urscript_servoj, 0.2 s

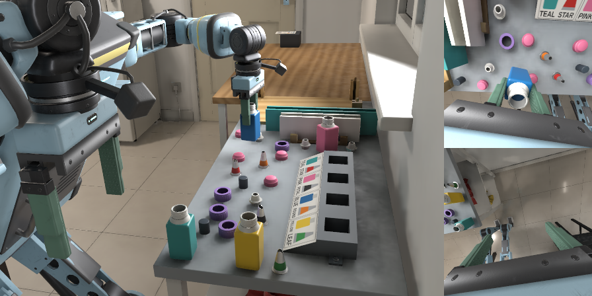R joints 134 72 -72 131 116 -110 65, 340 -314 271, 0 0 -100, 0 -100 0, 110. L joints 120 88 -91 123 90 -89 24, 383 428 106, 0 -1 -100, -20 -98 1, 43. Torso joints 368. Base. Camera 581 -666 515, -23 88 -41, 97 23 -5
servoj([2.3455, 1.2549, -1.2561, 2.2921, 2.0187, -1.9220, 1.1324]) # right
rq_move(0) # right
servoj([2.0913, 1.5289, -1.5876, 2.1475, 1.5644, -1.5496, 0.4158]) # left
rq_move(155) # left
set_torso([0.368])
set_base([0.000, 0.000, 0.0000])

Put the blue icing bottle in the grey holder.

servoj([2.3333, 1.2603, -1.2639, 2.2985, 2.0076, -1.9118, 1.1283]) # right
servoj([2.1745, 1.3685, -1.6413, 2.1012, 1.5958, -1.5679, 0.5555]) # left
rq_move(168) # left
set_torso([0.373])
